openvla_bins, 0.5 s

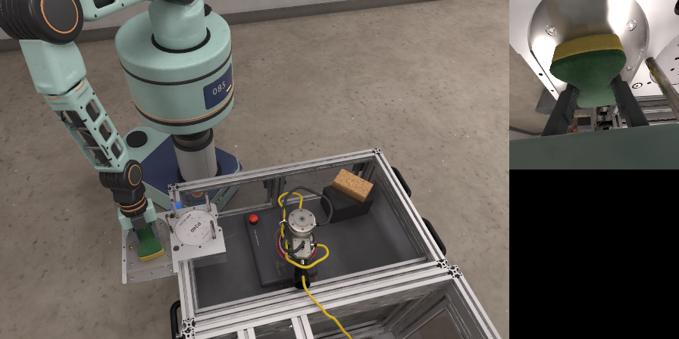R -290 203 988, 13 83 55, 92 -30 24, 41. Camera 939, 0 -62 -78

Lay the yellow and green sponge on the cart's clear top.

115 71 137 128 128 128 127
